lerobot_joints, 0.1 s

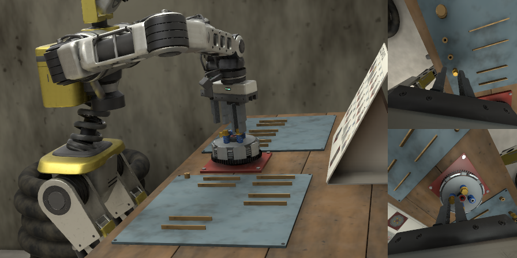R joints 102 18 -105 102 -82 75 19, 399 -14 98, 2 3 -100, -89 46 0, 12. L joints 93 74 -106 141 -99 81 -52, 279 250 62, 0 0 -100, 87 -49 0, 28. Torso joints 390. Base. Camera 801 -1585 471, -31 93 -22, 95 29 -10
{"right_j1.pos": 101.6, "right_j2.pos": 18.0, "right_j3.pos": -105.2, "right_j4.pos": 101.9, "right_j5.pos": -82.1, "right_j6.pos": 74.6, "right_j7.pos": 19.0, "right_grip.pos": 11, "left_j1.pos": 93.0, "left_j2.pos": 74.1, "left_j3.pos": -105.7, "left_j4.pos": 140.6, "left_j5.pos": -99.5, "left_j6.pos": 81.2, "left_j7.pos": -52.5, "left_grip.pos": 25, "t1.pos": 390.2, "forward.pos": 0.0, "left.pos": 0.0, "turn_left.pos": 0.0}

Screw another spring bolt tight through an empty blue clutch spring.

{"right_j1.pos": 102.9, "right_j2.pos": 17.6, "right_j3.pos": -106.8, "right_j4.pos": 102.2, "right_j5.pos": -81.3, "right_j6.pos": 73.9, "right_j7.pos": 48.1, "right_grip.pos": 8, "left_j1.pos": 93.0, "left_j2.pos": 74.1, "left_j3.pos": -105.7, "left_j4.pos": 140.6, "left_j5.pos": -99.4, "left_j6.pos": 81.3, "left_j7.pos": -52.4, "left_grip.pos": 25, "t1.pos": 390.1, "forward.pos": 0.0, "left.pos": 0.0, "turn_left.pos": 0.0}
